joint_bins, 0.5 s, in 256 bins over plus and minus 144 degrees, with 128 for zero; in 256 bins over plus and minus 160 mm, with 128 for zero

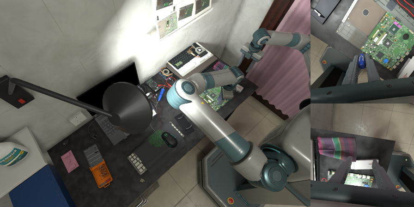R joints 67 61 -58 122 87 -106 -32, 497 -347 147, 0 0 -100, -100 1 0, 60. L joints 109 10 -107 120 100 -70 147, 433 -31 147, 0 0 -100, 68 -74 0, 19. Torso joints 626. Base. Camera 252 577 1131, 39 -27 -88, -65 -76 -5

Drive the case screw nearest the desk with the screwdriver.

128 128 128 128 128 128 128 120 128 128 128 128 128 128 130 0 128 128 128 128
